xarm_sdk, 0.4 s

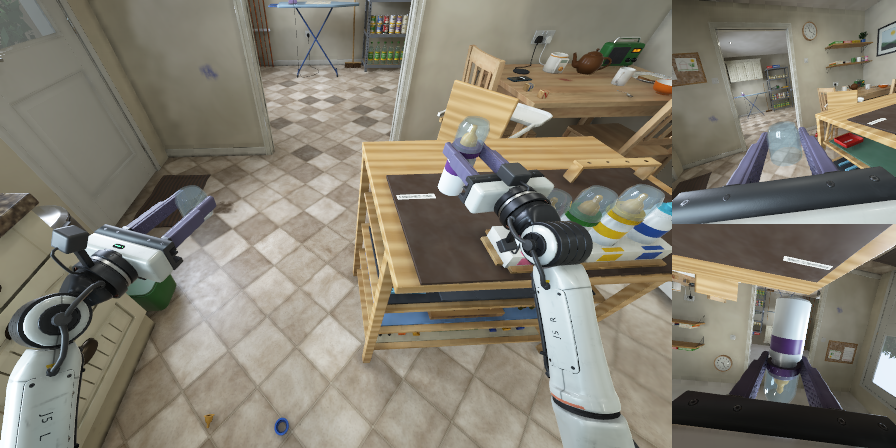R 640 -266 1070, 99 15 0, -15 99 0, 56. L 536 275 1017, 96 -28 -8, -28 -96 0, 55. Base. Head 0 46. Camera 151 0 1351, 70 0 -72, 0 -100 0
right.set_servo_cartesian([639.9, -266.1, 1069.7, -112.0, 89.9, -103.6])
right.set_gripper_position(372)
left.set_servo_cartesian([535.9, 274.6, 1017.4, -178.0, -85.2, -18.3])
left.set_gripper_position(365)
base.move(0.0, 0.0, 0.0)
head.move(0.0, 45.9)

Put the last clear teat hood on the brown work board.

right.set_servo_cartesian([647.9, -264.8, 1066.7, -89.3, 89.9, -80.9])
right.set_gripper_position(266)
left.set_servo_cartesian([536.3, 274.7, 1017.5, -178.0, -85.2, -18.3])
left.set_gripper_position(265)
